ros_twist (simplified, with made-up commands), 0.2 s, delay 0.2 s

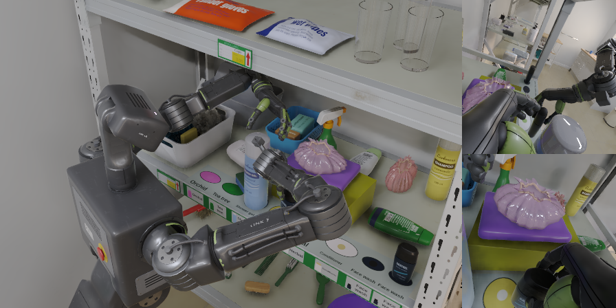R 491 -54 115, 6 25 -97, 98 -21 0, 27, tips 15 27 124, 21 68 125, 4 69 125, -13 64 121, -28 66 110. L 520 103 246, -75 -43 -51, -50 87 1, 85, tips 15 3 125, 21 -97 126, 4 -97 126, -13 -96 122, -28 -96 107. Base. Camera -286 -889 1065, 46 67 -58, 82 -57 -1

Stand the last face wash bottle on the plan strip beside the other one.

right_twist: {linear: {x: 0.000, y: -0.001, z: 0.002}, angular: {x: 0.00, y: 0.00, z: 0.00}}
right_gripper: {position: 0.013}
right_thumb: {thumb_x: 0.000, thumb_y: 0.000, thumb_z: 0.000}
right_index: {index_x: 0.000, index_y: 0.000, index_z: 0.000}
right_middle: {middle_x: 0.000, middle_y: 0.000, middle_z: 0.000}
right_ring: {ring_x: 0.000, ring_y: 0.000, ring_z: 0.000}
right_little: {little_x: 0.000, little_y: 0.000, little_z: 0.000}
left_twist: {linear: {x: 0.000, y: 0.000, z: 0.000}, angular: {x: 0.00, y: 0.00, z: 0.00}}
left_gripper: {position: 0.085}
left_thumb: {thumb_x: 0.000, thumb_y: 0.000, thumb_z: 0.000}
left_index: {index_x: 0.000, index_y: 0.000, index_z: 0.000}
left_middle: {middle_x: 0.000, middle_y: 0.000, middle_z: 0.000}
left_ring: {ring_x: 0.000, ring_y: 0.000, ring_z: 0.000}
left_little: {little_x: 0.000, little_y: 0.000, little_z: 0.000}
cmd_vel: {linear: {x: 0.000, y: 0.000}, angular: {z: 0.00}}
